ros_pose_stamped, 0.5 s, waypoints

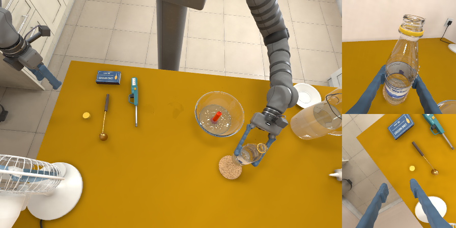R 568 -282 986, 0 0 -100, 19 98 0, 56. L 584 477 891, 88 -20 -42, -22 -97 -1, 55. Camera 795 221 1585, -38 -8 -92, -31 95 5
right_pose: {position: {x: 0.5677, y: -0.2823, z: 0.9857}, orientation: {x: -0.094, y: -0.996, z: -0.001, w: 0.002}}
right_gripper: {position: 0.0563}
left_pose: {position: {x: 0.5838, y: 0.4770, z: 0.8914}, orientation: {x: 0.838, y: -0.098, z: 0.534, w: 0.057}}
left_gripper: {position: 0.0549}

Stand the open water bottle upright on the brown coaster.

right_pose: {position: {x: 0.5677, y: -0.2824, z: 0.9856}, orientation: {x: -0.094, y: -0.996, z: -0.001, w: 0.000}}
left_pose: {position: {x: 0.6206, y: 0.4675, z: 0.8670}, orientation: {x: 0.840, y: -0.077, z: 0.535, w: 0.046}}
left_gripper: {position: 0.0512}
